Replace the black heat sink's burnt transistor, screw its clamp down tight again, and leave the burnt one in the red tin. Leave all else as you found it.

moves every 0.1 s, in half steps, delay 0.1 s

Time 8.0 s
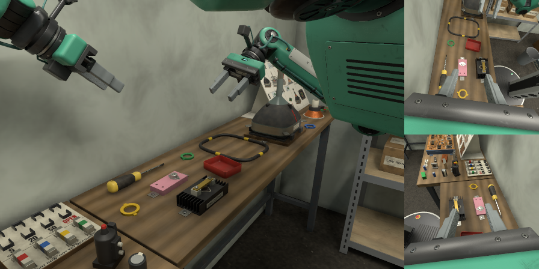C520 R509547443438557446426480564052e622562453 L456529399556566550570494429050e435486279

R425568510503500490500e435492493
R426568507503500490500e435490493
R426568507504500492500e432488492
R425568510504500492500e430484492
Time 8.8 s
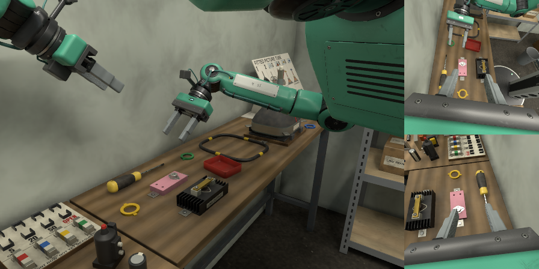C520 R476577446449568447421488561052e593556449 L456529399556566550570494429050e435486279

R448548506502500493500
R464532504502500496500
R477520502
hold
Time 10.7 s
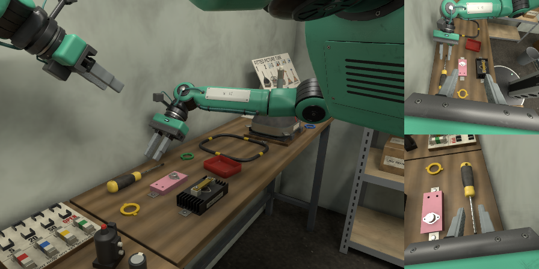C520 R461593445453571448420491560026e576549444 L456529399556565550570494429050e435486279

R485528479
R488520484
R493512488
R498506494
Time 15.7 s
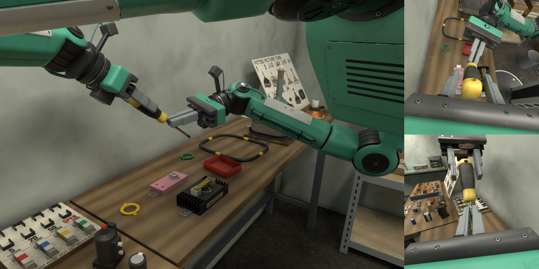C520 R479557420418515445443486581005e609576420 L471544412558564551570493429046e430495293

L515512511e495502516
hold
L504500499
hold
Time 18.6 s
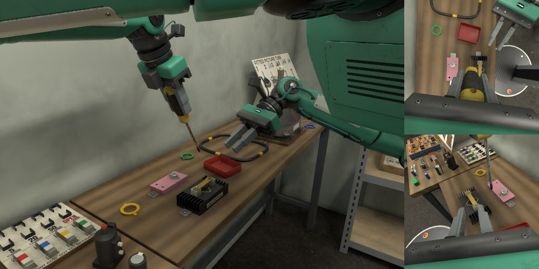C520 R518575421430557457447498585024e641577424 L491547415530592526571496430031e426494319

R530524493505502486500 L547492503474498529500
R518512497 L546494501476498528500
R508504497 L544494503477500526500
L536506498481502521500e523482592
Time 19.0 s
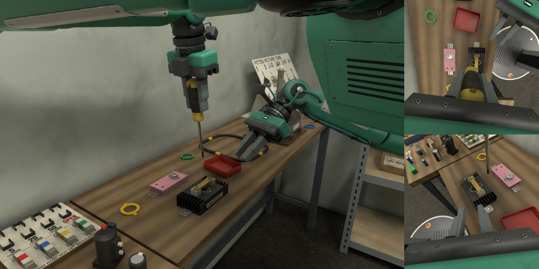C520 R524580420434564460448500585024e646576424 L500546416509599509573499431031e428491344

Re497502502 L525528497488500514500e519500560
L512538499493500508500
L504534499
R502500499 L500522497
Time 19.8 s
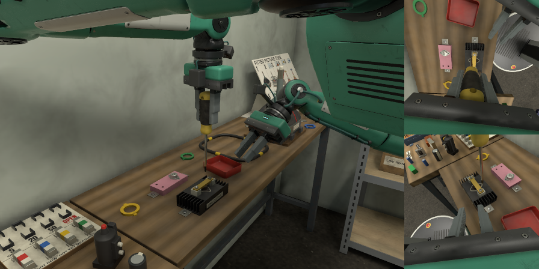C520 R524580420434564460448500585024e646576424 L504554416500600500572500431031e432493358

hold
hold
R500500497 L499498498
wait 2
R500498497
hold
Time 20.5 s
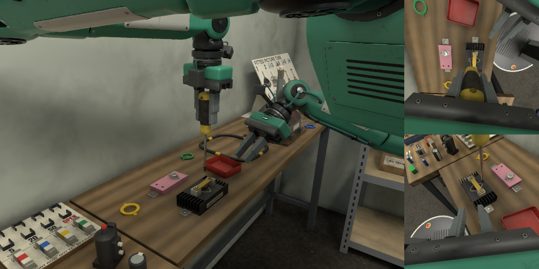C520 R524580420434564460448500585024e646576424 L504554416500600500572500431031e432493358

L504498499500502500500
L515504497500516500500
L522508494500532500500
L518506494500558500500
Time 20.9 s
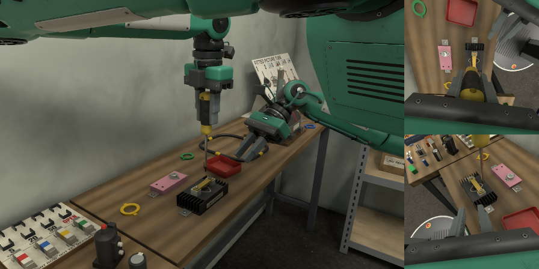C520 R524580419434564460448500585024e646576424 L505554416500600500569500427031e432493359

L509500496500580500500
L503498498500590500500
L502498499498590501500e498480504
L500498497498590501500
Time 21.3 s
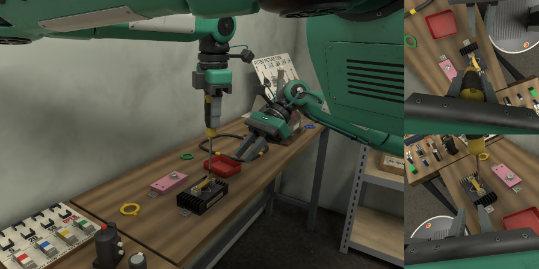C520 R524580419434564460448500585024e646576424 L507555415500600500522500403031e433493360

L500496500498590501500
L500498497497592500500
L500498497499586498500
L502498499500554500500
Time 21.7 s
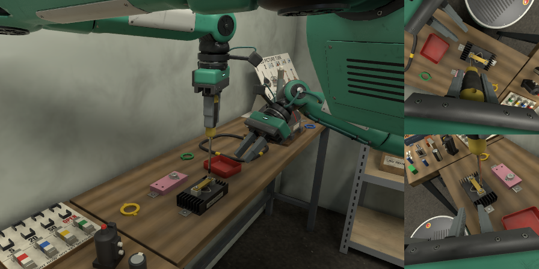C520 R524580419434564460448500585024e646576423 L507555415500600500456499410031e433489361

hold
hold
L502498499500500500500
hold
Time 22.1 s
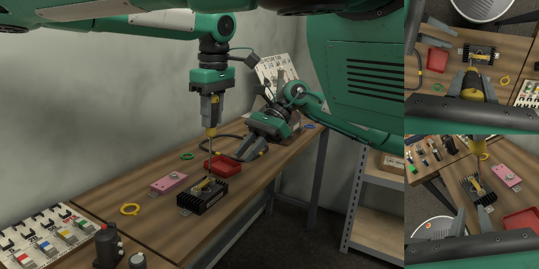C520 R524580419434564460448500585024e646576423 L507555415500600500436500423031e433489361

hold
L500500497
L501500494
L502502496
L502504499
L502504499
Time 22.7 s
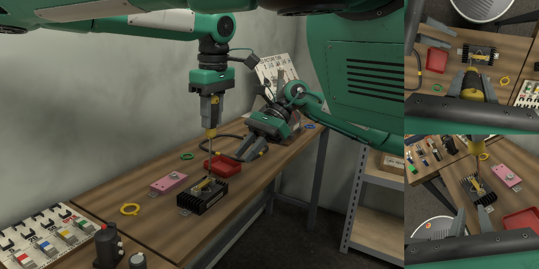C520 R524580419434564460448500585024e646576423 L507556414500600500436500423031e432489361

L502504499
L502504496
L502504496
L502502499
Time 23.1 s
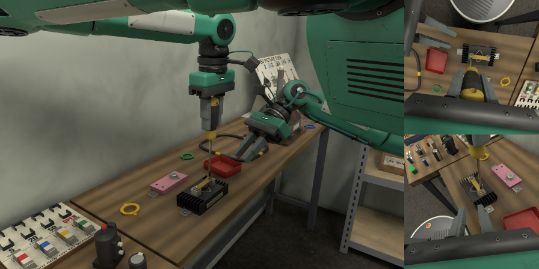C520 R524580419434564460448500585024e646576423 L507557414500600500436500423031e433490361

L502502499
L502504499
L502504499
L502504499500502500500
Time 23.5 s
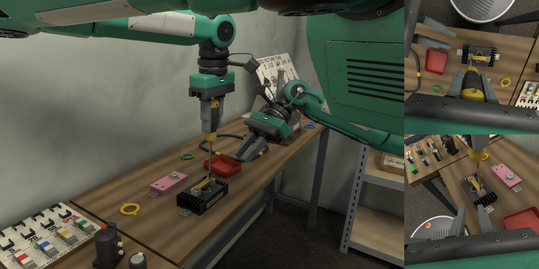C520 R524580419434564460448500585024e646576423 L507558414500600500436500423031e433491361

L502498499500500500500
hold
hold
hold
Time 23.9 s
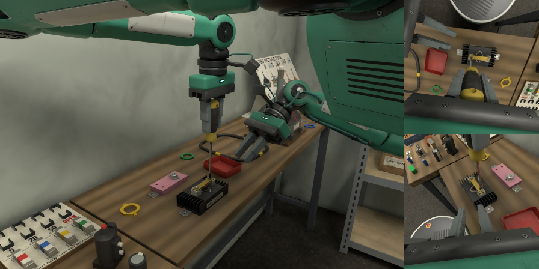C520 R524580419434564460448500585024e646576423 L507558414500600500436500423031e433491361

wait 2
L502502499500502500500
L502504499500494500500
L502504499500454500500
L503504500502412499500
L501504502502392499500
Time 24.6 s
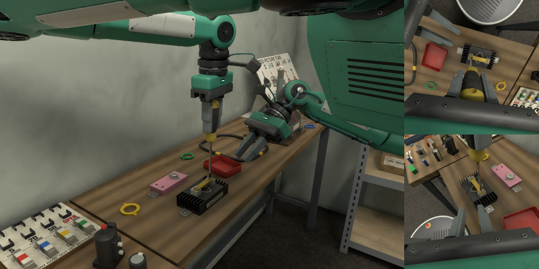C520 R524580419434564460448500585024e646576423 L507558414500600500455500411031e433491361

L501504502502388499500e500516497
L501504502503386500500
L501504502503386500500
L501504502503386500500
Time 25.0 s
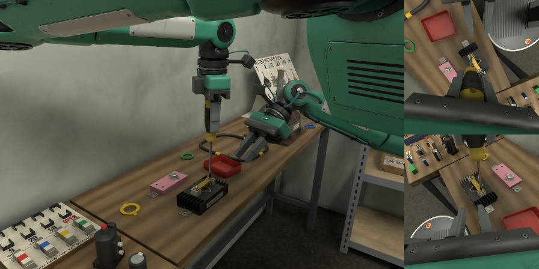C520 R524580419434564460448500585024e646576424 L507558415500600500534500406031e433495360

L500504503502386499500
L498504501502388499500e502522493
L500504500503388500500
L500504500503386500500e501516494
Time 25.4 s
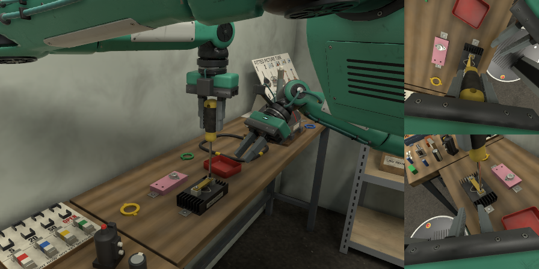C520 R524580419434564460448500585024e646576424 L507558416500600500592500462031e433499359

L499506498503386500500
L497506500502386499500
L499506498502386499500
L498506497503386500500e503524490
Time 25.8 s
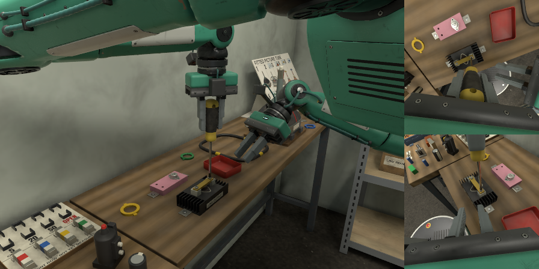C520 R524580419434564460448500585024e646576424 L506558416500600500590500543031e434503358

L499506496503388500500
L499506496503388500500
L500504497501396502500e505522496
L500496497500448500500
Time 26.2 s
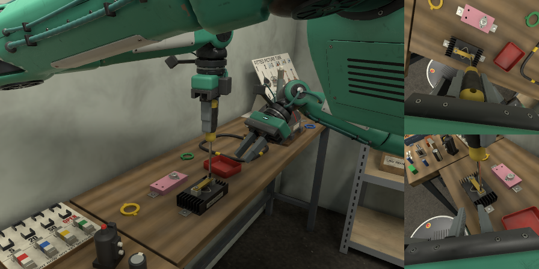C520 R524580419434564460448500585024e646576424 L506558415500600500530500595031e434508356

L502488499500508500500
L503486500500562500500
L503490500500596500500
L503496500498610501500e496476508
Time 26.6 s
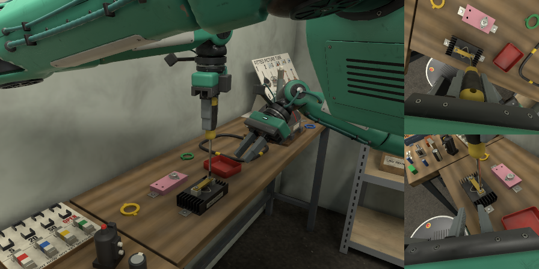C520 R523580419434564460448500585024e646576424 L506557415500600500546500589031e434507356

L503498500498610501500
L504498502499610498500
L504498499499612498500
L504498499500612500500e498476507
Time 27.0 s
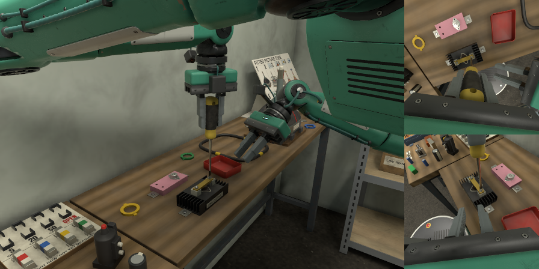C520 R524580419434564460448500585024e646576424 L506557416501600500596499527031e433503358

L506498498498612501500
L506498498498612501500
L503498498500612500500
L502498496500612500500
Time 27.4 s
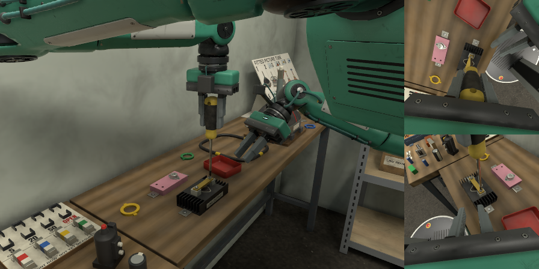C520 R524580419434564460448500585024e646576423 L507557416500600500585500447031e433499359

L502498496498612501500
L505498496498612501500e498476507
L503498498500612500500
L502496496500612500500
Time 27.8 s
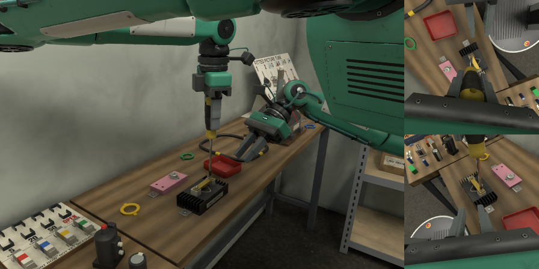C520 R524580419434564460448500585024e646576424 L507557415500600500518500402031e433495360

L501496494498612501500
L499498496498612501500
L498498497497612500500
L498498497497610500500
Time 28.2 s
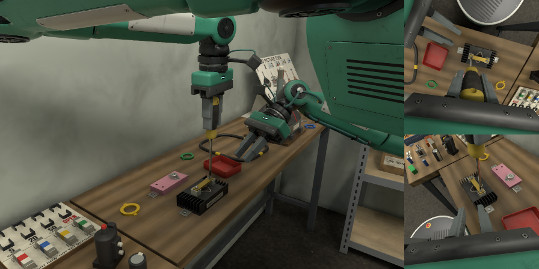C520 R524580419434564460448500585024e646576424 L507557414500600500439500421031e433492360

L500498497500612500500e497480500
L500498497500612500500
L499500498500608500500
L499508498500582500500
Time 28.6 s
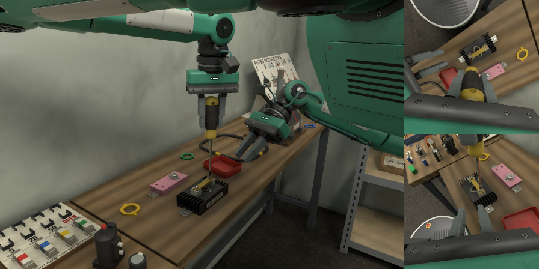C520 R524580419434564460448500585024e646576424 L507557414500600500400500491031e432489360

L499514498500552500500
L500512497500526500500
hold
hold
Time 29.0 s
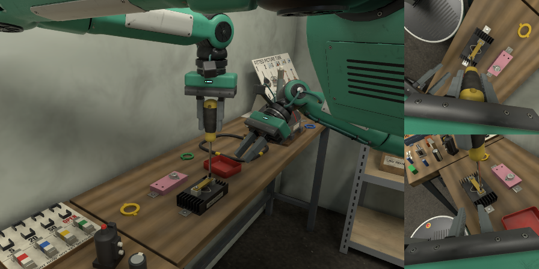C520 R524580419434564460448500585024e646576424 L506558414500600501403500525031e432488360

hold
L503504500500454500500
L504504499500408500500e501514502
L504506499500390500500
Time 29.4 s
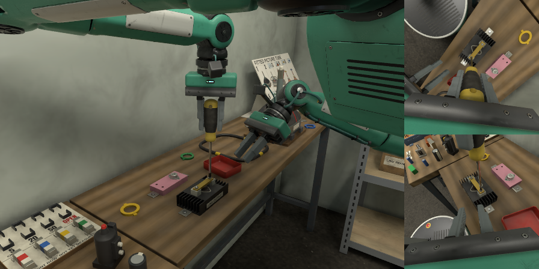C520 R524580419434564460448500585024e646576424 L506558414500600500400500504031e432489360

L504506499502388499500
L504506499502388499500e502518499
L504506499502388499500
L504506502502388499500
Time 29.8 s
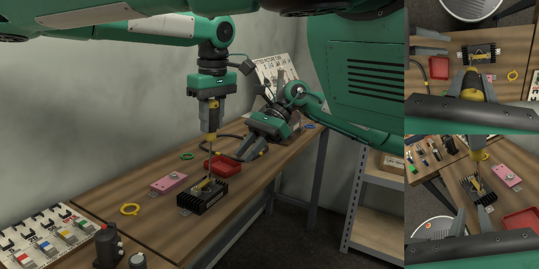C520 R524580419434564460448500585024e646576424 L507558414500600500428500430031e432492360

L504506502502388499500
L504506502502388499500
L504506502503390500500e502518499
L501506502503390500500
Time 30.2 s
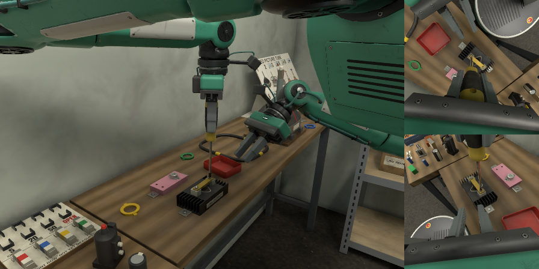C520 R524580419434564460448500585024e646576424 L507558415500600500501500400031e433496360

L501506502502388499500
L500506503502388499500
L500506500503388500500
L500506500504388499500e501520492
